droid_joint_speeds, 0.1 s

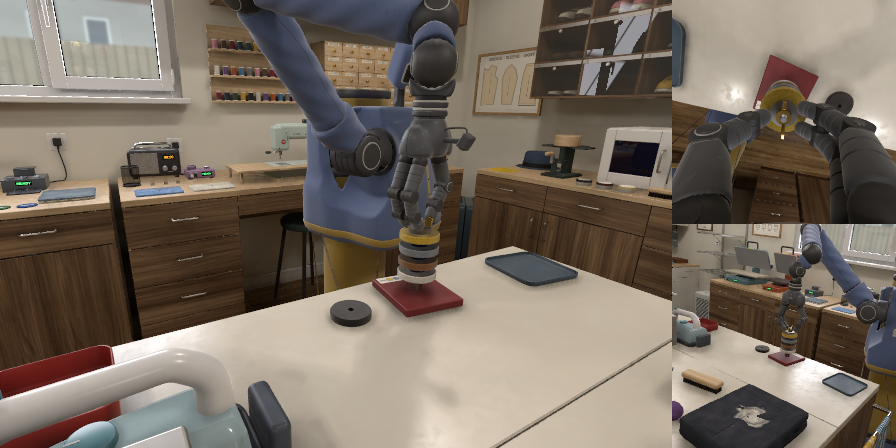R joints 1 135 2 120 -66 39 -138, 530 -546 1048, -1 0 -100, -6 -100 0, 33, tips 0 -29 176, 15 26 178, -15 26 178. Torso joints 495. Base. Camera 920 -1145 1242, -69 67 -29, 69 72 1

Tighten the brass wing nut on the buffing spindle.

[0.00, 0.00, 0.00, 0.00, 0.00, 0.00, 0.00, 0.81, 0.000, -0.024, 0.010, 0.000, 0.016, 0.010, 0.000, 0.027, 0.010, 0.000, 0.000, 0.000, 0.00]
